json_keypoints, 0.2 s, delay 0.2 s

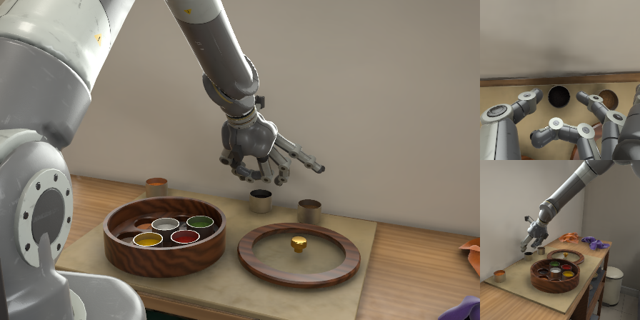R 817 -145 96, 50 -18 -85, -28 -96 4, 60, tips 0 -43 176, 30 126 155, 0 40 178, -30 -25 119. Base. Camera -248 -234 498, 94 12 -33, 14 -99 3
{"arm": {"points": [756.5, -123.5, 197.9, 827.9, -106.8, 94.9, 805.1, -183.6, 97.8], "thumb": [0.0, -43.1, 176.0], "index": [30.3, 126.3, 155.3], "middle": [0.0, 40.5, 178.3], "ring": [-30.3, -25.3, 119.2]}, "base": [0.0, 0.0, 0.000]}

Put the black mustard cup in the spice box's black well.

{"arm": {"points": [756.2, -123.0, 167.3, 827.5, -106.5, 64.0, 804.6, -183.1, 67.1], "thumb": [0.0, -43.4, 176.0], "index": [30.3, 126.0, 155.7], "middle": [0.0, 41.1, 178.0]}, "base": [-0.2, 0.0, 0.000]}
